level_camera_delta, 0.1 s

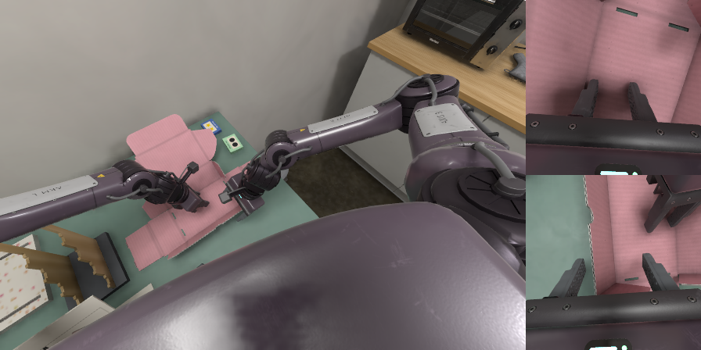R -94 626 244, -46 88 -5, -58 -26 77, 76. L -213 678 292, 24 94 26, 73 0 -68, 40. Base. Head -26 60. Camera 1515, 0 87 50, 100 0 0

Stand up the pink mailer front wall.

R494509501500500500500 L501514498499501500501 B500500500
